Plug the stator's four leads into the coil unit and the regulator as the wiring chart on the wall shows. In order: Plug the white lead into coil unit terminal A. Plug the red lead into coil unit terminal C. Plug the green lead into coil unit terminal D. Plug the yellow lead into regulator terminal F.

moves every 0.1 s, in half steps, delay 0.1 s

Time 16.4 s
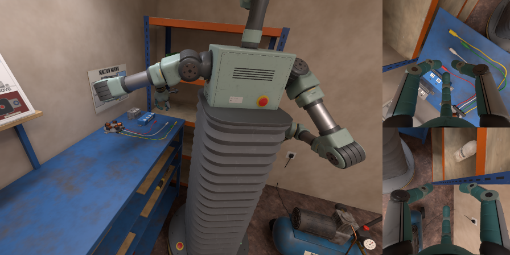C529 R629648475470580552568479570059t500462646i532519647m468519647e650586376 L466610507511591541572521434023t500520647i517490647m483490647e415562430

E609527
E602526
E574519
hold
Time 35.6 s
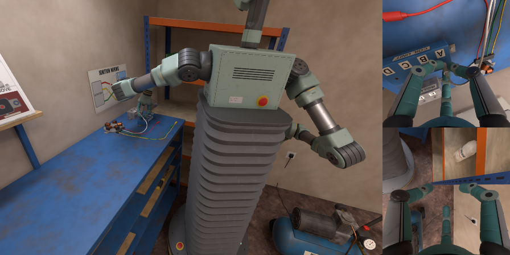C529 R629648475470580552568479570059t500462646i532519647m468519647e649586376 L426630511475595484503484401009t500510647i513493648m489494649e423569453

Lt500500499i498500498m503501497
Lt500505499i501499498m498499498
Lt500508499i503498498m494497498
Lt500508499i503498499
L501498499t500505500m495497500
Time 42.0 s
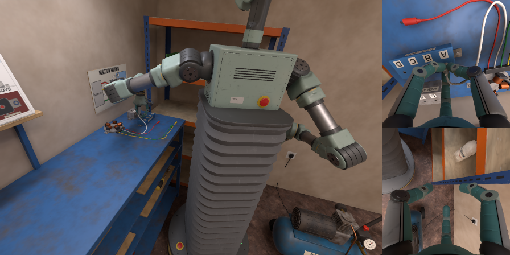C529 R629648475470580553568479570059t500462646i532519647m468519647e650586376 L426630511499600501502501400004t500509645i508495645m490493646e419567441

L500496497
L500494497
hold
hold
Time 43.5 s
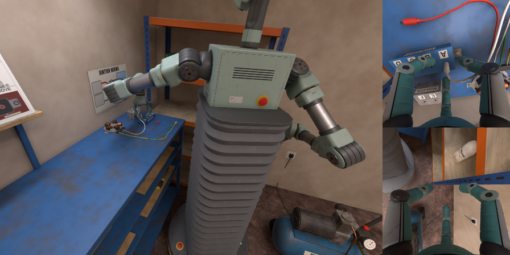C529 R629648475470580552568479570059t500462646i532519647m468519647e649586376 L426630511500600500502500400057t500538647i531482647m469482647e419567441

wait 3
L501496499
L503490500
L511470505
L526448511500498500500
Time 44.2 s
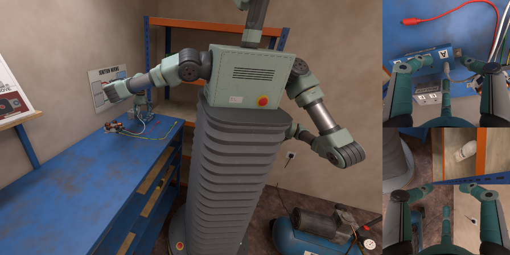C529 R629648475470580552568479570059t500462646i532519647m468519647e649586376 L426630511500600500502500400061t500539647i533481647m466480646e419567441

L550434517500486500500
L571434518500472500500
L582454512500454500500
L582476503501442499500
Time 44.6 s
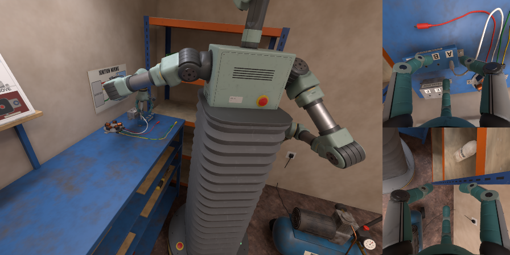C529 R628648475470580552568479570059t500462646i532519647m468519647e649586376 L431622513500600500507500400061t500539647i533481647m466480646e418564444

L579498495501432499500
L573514489501428499500e510516512
L569538488501428499500e517532508
L561560488501432499500
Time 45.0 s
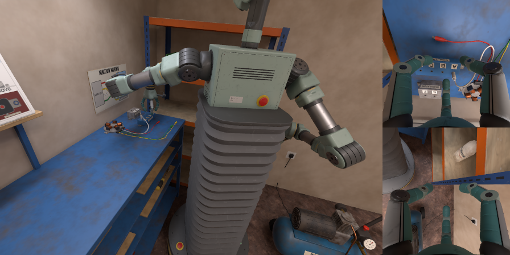C529 R629648475470580552568479570059t500462646i532519647m468519647e649586376 L443620514500600500537500407061t500539647i533481647m466480646e419564447

L548572490501446499500
L534570493501460499500
L520548497
L508528497500488500500
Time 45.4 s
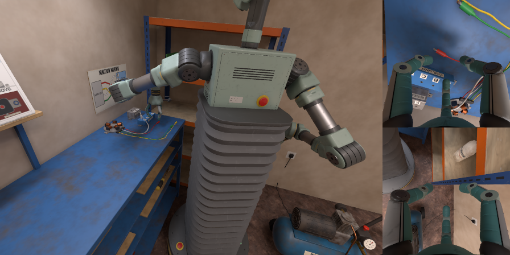C529 R629648475470580552568479570059t500462646i532519647m468519647e649586376 L451630512501600501564500423061t500539647i533481647m466480646e422570448

hold
L503502497
hold
hold
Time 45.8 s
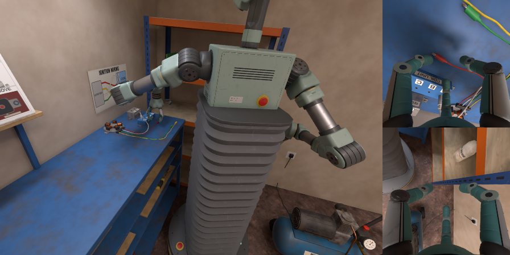C529 R629648475470580552568479570059t500462646i532519647m468519647e649586376 L452634512501600501568500426061t500539647i533481647m466480646e423572448

Lt500491500m509506500
Lt500480500m516509501
Lm516509500
hold
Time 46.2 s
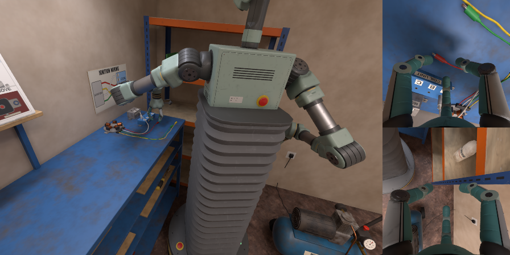C529 R629648475470580552568479570059t500462646i532519647m468519647e649586376 L452634512501600501568500426045t500525647i533481647m476486647e423572448

Lt500497500
hold
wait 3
L497504500501512501500
L494512500503522500500
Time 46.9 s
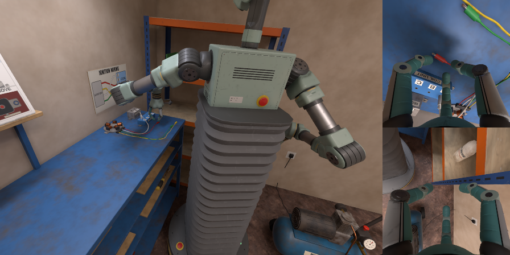C529 R629648475470580552568479570059t500462646i532519647m468519647e649586376 L452634512501600501568500426035t500519647i533481647m483490646e423572448

L493520499503522500500
L496524499
L499522499
L501520499
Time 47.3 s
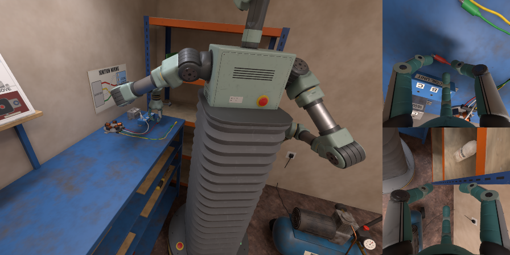C529 R629648475470580552568479570059t500462646i532519647m468519647e649586376 L451636512501600502560501420035t500519647i533481647m483490646e423573447

L503516497
L501514499
L501512499
L501508499
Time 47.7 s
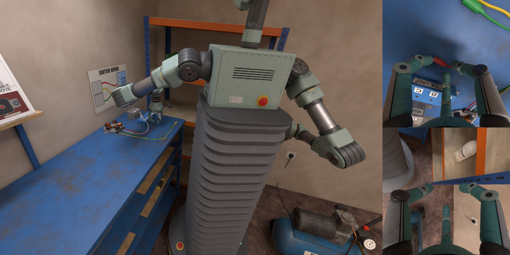C529 R629648475470580552568479570059t500462646i532519647m468519647e649586376 L451639512501600502560501420035t500519647i533481647m483490646e424575446

L501506499
hold
hold
hold
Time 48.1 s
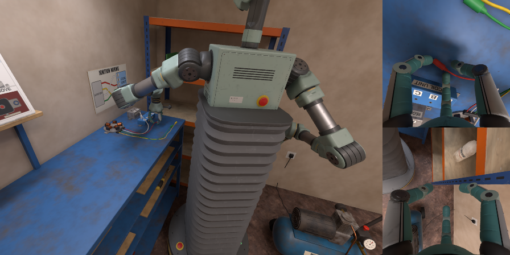C529 R629648475470580552568479570059t500462646i532519647m468519647e649586376 L451641513501600502560501420036t500519647i534481647m483490646e425576446

hold
hold
Lt500491500m508505500
hold
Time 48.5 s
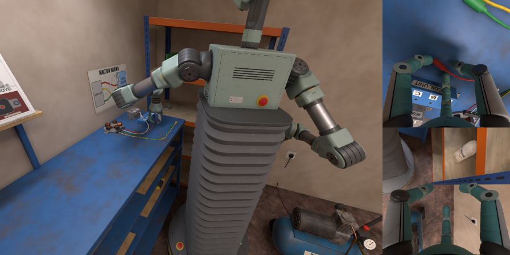C529 R629648475470580552568479570059t500462646i532519647m468519647e649586376 L451641513501600502560501420035t500519647i534481647m483490646e425576446

hold
hold
Lt500499500
hold
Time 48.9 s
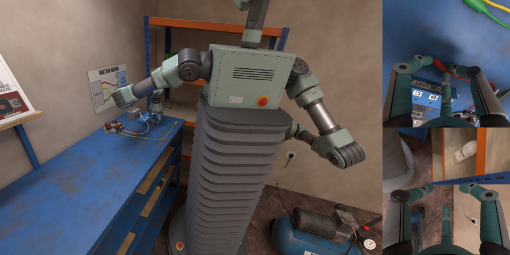C529 R629648475470580552568479570059t500462646i532519647m468519647e649586376 L451641513501600502560501420023t500510647i534481647m491495646e425576446

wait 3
L501492496506500497500
L500488494513500495500
L498482493525500491500
L498480493536500485500
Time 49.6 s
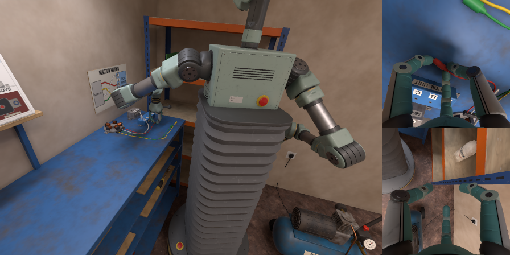C529 R629648476470580552568479570059t500462646i532519647m468519647e649586376 L451640512502600505560503420023t500510647i533481647m491495646e424575445

L498478490543500480500e473484409
L498480490546502480500
L498482493543502480500
L497486494539500485500
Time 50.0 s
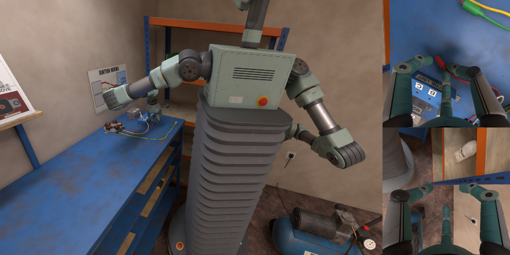C529 R629648475470580553568479570059t500462646i532519647m468519647e649586376 L451638512511596525560514422023t500510647i533481647m491495646e420573433

L498490496527500489500
hold
L501494499
hold
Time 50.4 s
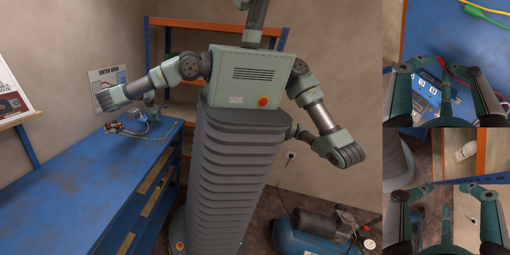C529 R629648475470580553568479570059t500462646i532519647m468519647e650586376 L451636512517591538561521424023t500510647i533481647m491495646e418571424

hold
hold
Li491505500
Li484509500
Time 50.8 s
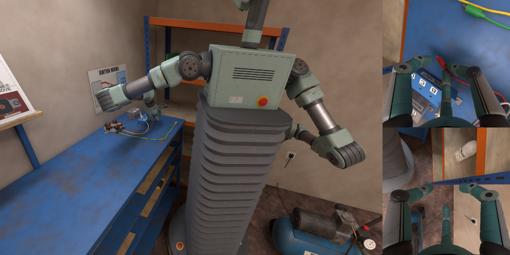C529 R629648475470580552568479570059t500462646i532519647m468519647e650586376 L451636512517591539561521424023t500510647i533481647m491495646e418571424

Li484509500
Li488507499
hold
hold
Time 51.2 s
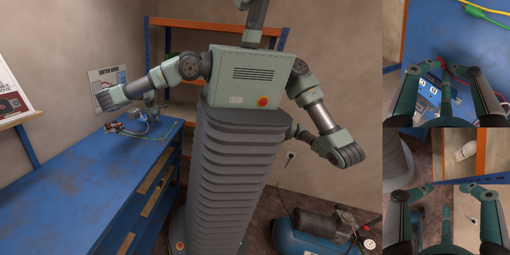C529 R629648475470580552568479570059t500462646i532519647m468519647e650586376 L451636512517591539561521424010t500510647i517491647m491495646e418571424

Li499500500
hold
hold
hold
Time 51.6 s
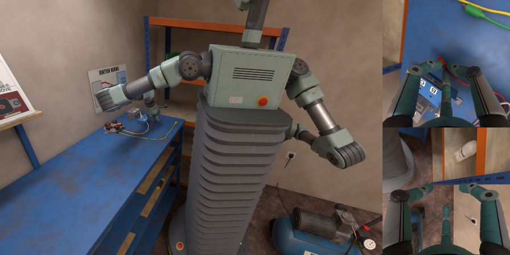C529 R629648475470580552568479570059t500462646i532519647m468519647e650586376 L451636512517591539561521424009t500510647i515491646m491495646e418571424

L499480501495508506500i496502500
L496460507485518513500
L486436517475530523500i496503500
L481422526467538529500i496503500
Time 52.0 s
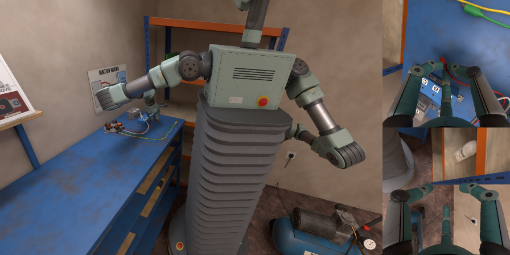C529 R629648475470580553568479570059t500462646i532519647m468519647e650586376 L450634512515592535557521421007t500510647i512492647m491495646e418570425

L473420540463542534500t500492496i492505495m509505495
L465424552460546534500t500486492i485509490m516509489
L458434559460548536500t500486493m516509490
L448444561460548536500t500489495i490505494m513508492
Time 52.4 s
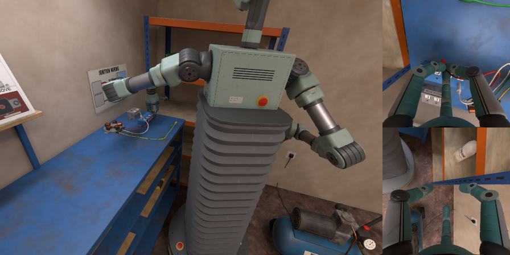C529 R629648475470580552568479570059t500462646i532519647m468519647e650586376 L446623517505599515536512408001t500508646i508496644m493496646e418566441

L439462555460548536500t500490495i491505495
L433478547461544535500t500491495i492505495m512507493
L437498537467538529500t500493497i495504497m509506495
L450512527475528523500t500495497i497502498m507505496
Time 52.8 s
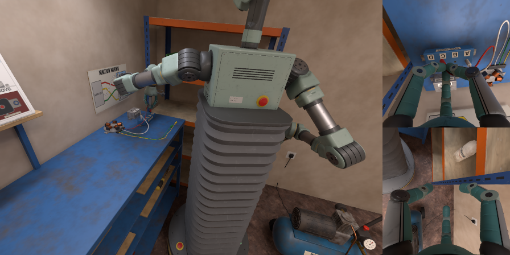C529 R629648476470580552568479570059t500462646i532519647m468519647e649586376 L436618525489599495512497401001t500507646i508495644m493495646e423564459

L468514516485518516500t500496498i498502499m506504497
Li499501499m505503497
Lt500497499i499501500m504503498
Li499500500
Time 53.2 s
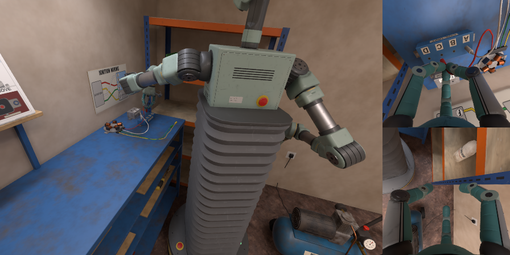C529 R629648475470580552568479570059t500462646i532519647m468519647e649586376 L431620528480597488503488401002t500508646i509495645m493495646e427565467

Li499500500m503502499
Lt500498499i500501500
Li500501500m502502499
hold
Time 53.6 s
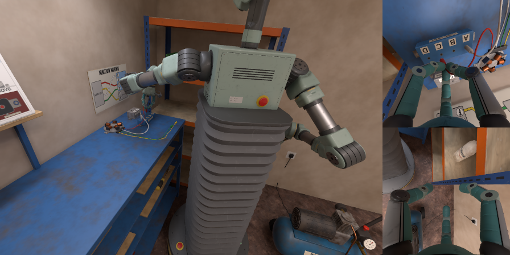C529 R629648475470580552568479570059t500462646i532519647m468519647e649586376 L431620528479597488503488401003t500508647i509495645m492495647e427565467

Li500499500
L501498499499500499500
L501502499493500496500t500498499
L500508500487500493500i501500500
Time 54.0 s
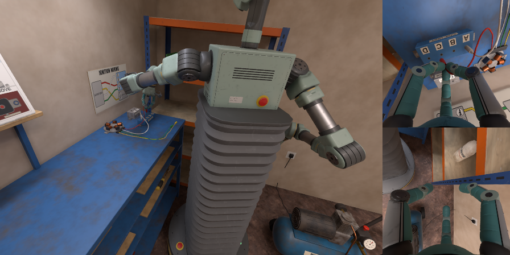C529 R629648475470580552568479570059t500462646i532519647m468519647e649586376 L431620528479597488503488401003t500509647i510494646m492495647e427565467

L500512500484500491500
L500512503484500491500m501501499
L501512501488500492500
L501510499
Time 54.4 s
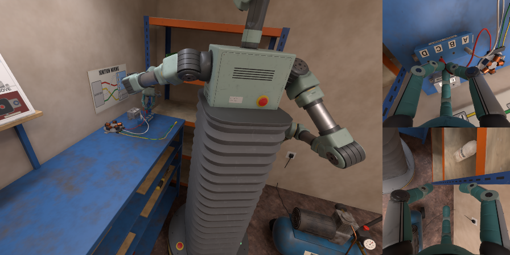C529 R629648475470580552568479570059t500462646i532519647m468519647e649586376 L431622528484597480502480402004t500509647i510494646m492495646e430565470

L501508499
L503506500
L500506500
L500508497
